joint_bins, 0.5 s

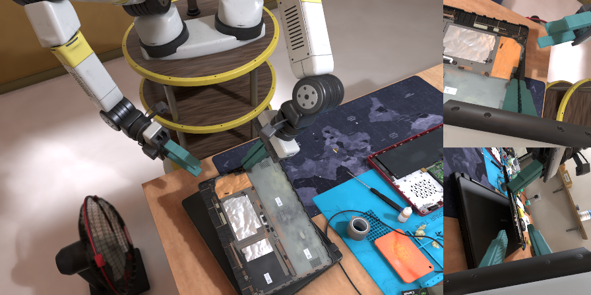R joints 29 50 4 129 114 67 -88, 611 -122 135, 73 65 -24, 28 4 96, 40. L joints -12 50 -15 86 38 62 82, 634 9 135, -17 -50 -85, -94 -17 29, 3. Camera 1109 -110 781, -64 8 -76, 22 97 -8

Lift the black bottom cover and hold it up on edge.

128 128 128 128 128 128 128 94 128 128 128 127 127 130 129 1
